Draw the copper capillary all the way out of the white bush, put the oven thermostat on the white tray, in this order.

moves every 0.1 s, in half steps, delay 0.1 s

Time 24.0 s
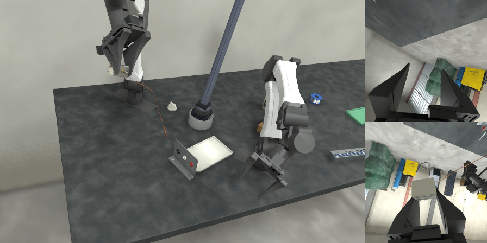C539 R479611433533553422576534555039 L572680399438558448575526440075

R606494550512498483500
R608496550510498483500
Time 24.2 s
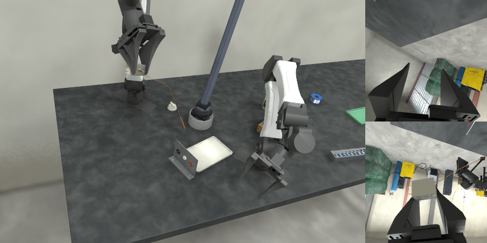C539 R490611437537555425578526557039 L572680399438558448575526440075

R608498550510498485500
R610494548508498485500
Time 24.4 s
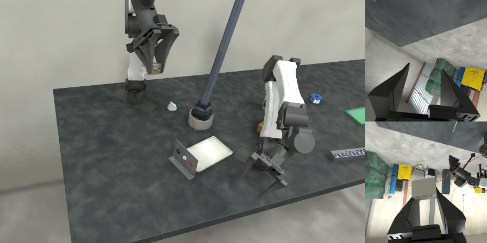C539 R500611442540557428579519559039 L572680399438558448575526440075

R610490546508500485500
R612488546508500485500
